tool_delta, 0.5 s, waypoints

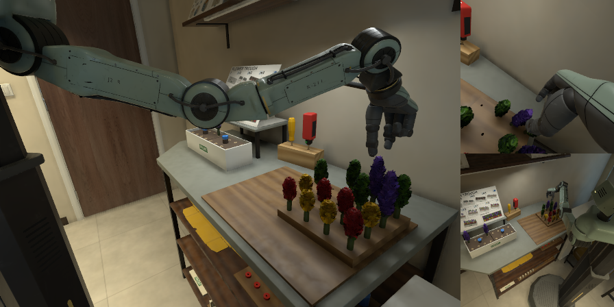R 371 233 591, 0 100 0, 85 0 53, 31, tips 19 22 149, 20 91 150, 8 52 89, -13 48 80. Base. Camera 446, -3 35 93, 100 8 0

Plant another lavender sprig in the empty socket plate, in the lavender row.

R501501523500499500492t500506500i500494500m500500500r500500500 B500500500
